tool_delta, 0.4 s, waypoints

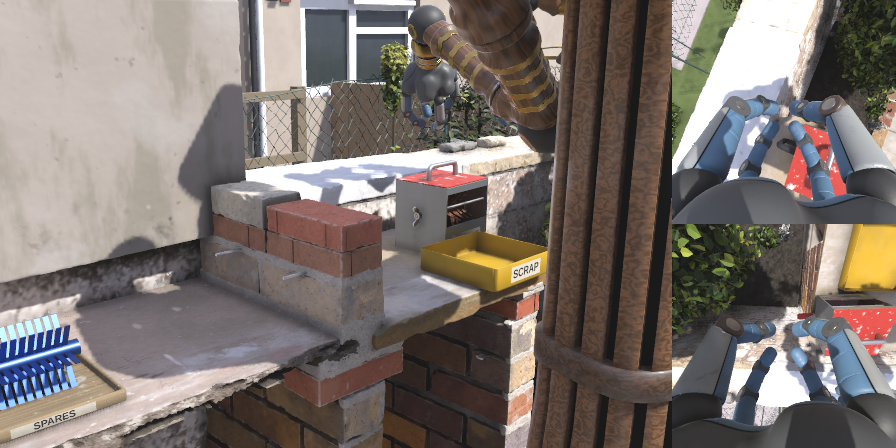R 437 197 1738, 0 100 0, -100 0 4, 40, tips 0 -30 178, 30 0 179, 0 30 178, -30 0 179. L 233 199 1772, 13 78 61, 95 -27 15, 28, tips 0 24 179, 23 0 179, 0 -24 179, -23 0 179. Base. Camera 488, 0 25 97, 100 1 0

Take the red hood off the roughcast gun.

R500500500500500500500t500500500i500500500m500500500r500500500 L475485487517482529501t500500500i500500500m500500500r500500500 B500500500
